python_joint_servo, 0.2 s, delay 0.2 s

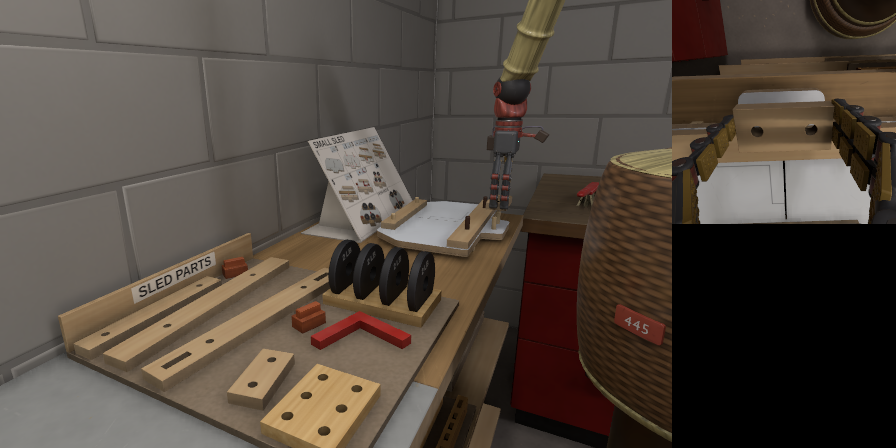R joints 101 30 37 82 1 31 -53, -77 -577 103, 1 0 -100, 75 66 1, 99. Torso joints 424. Base. Camera 707 321 390, -32 -90 -29, -94 34 -3
arm.servo_j([1.758, 0.526, 0.649, 1.425, 0.016, 0.544, -0.925])
arm.gripper.move(0.099)
torso.move(0.424)
base.move(0.000, 0.000, 0.000)

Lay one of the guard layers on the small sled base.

arm.servo_j([1.760, 0.546, 0.657, 1.413, 0.005, 0.518, -0.918])
arm.gripper.move(0.090)
